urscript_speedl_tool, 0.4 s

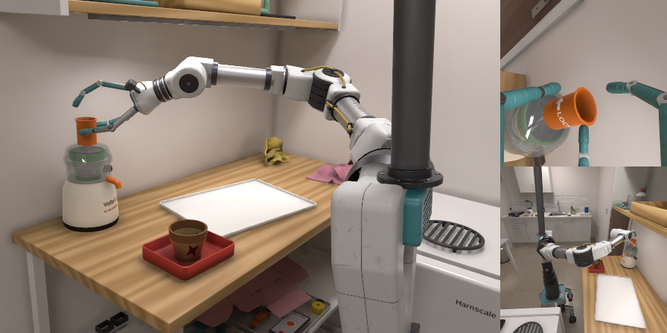R -404 253 1129, -91 41 3, -18 -46 87, 74, tips 0 -43 200, 37 22 199, -37 22 200. Base. Camera 533, 2 30 95, 100 -6 0

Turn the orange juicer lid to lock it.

speedl(in_tool([0.001, 0.000, -0.002, 0.34, 0.22, -0.18]), a=5)
rq_move(147)
set_thumb([0.000, 0.000, 0.000])
set_index([0.000, 0.000, 0.000])
set_middle([0.000, 0.000, 0.000])
set_base([0.000, 0.000, 0.000])
